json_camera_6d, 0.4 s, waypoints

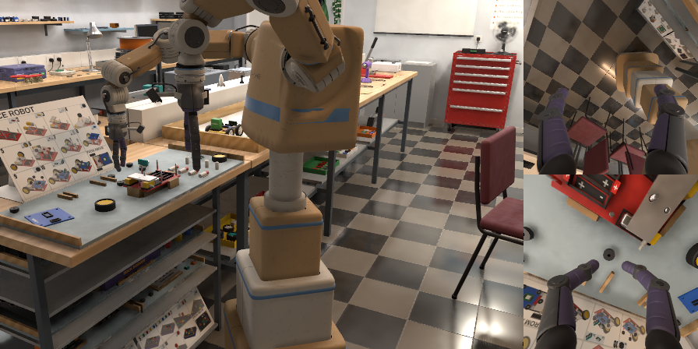R -471 -32 1658, -1 95 32, 1 32 -95, 34, tips 0 -26 147, 0 24 147. L -145 -44 1035, -1 95 32, -24 -31 92, 126, tips 0 75 146, 0 -74 147. Base. Camera 588, 2 -95 -32
{"right": {"position": [-0.471, -0.032, 1.658], "rotation": [1.000, 0.010, 0.009, 0.005, 0.316, -0.949], "gripper": 0.034, "thumb": [0.000, -0.026, 0.147], "index": [0.000, 0.024, 0.147]}, "left": {"position": [-0.145, -0.044, 1.035], "rotation": [-0.971, 0.064, -0.232, -0.240, -0.311, 0.920], "gripper": 0.126, "thumb": [0.000, 0.075, 0.146], "index": [0.000, -0.074, 0.147]}, "base": [0.000, 0.000, 0.000]}

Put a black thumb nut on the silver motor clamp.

{"right": {"position": [-0.477, -0.030, 1.663], "rotation": [0.999, 0.004, 0.046, 0.043, 0.313, -0.949], "gripper": 0.034, "thumb": [0.000, -0.026, 0.147], "index": [0.000, 0.025, 0.147]}, "left": {"position": [-0.145, -0.044, 1.035], "rotation": [-0.971, 0.065, -0.231, -0.240, -0.311, 0.919], "gripper": 0.126, "thumb": [0.000, 0.075, 0.146], "index": [0.000, -0.074, 0.147]}, "base": [0.000, 0.000, 0.000]}
